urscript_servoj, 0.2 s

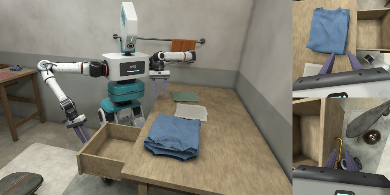R joints 76 112 -118 125 -94 32 -129, 261 -399 715, 30 29 -91, -65 -63 -42, 33. L joints 108 32 -86 121 -89 85 54, 414 57 986, 33 -13 -94, -57 -82 -8, 54. Torso joints 293. Base. Camera 1291 -624 1432, -77 51 -38, 54 84 3
servoj([1.3185, 1.9526, -2.0558, 2.1887, -1.6329, 0.5652, -2.2448]) # right
rq_move(190) # right
servoj([1.8889, 0.5637, -1.5081, 2.1104, -1.5546, 1.4916, 0.9440]) # left
rq_move(147) # left
set_torso([0.293])
set_base([0.000, 0.000, 0.0000])

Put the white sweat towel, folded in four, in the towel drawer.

servoj([1.3119, 2.0359, -1.9741, 2.2234, -1.5510, 0.6467, -2.3211]) # right
set_base([0.000, 0.000, 0.0003])
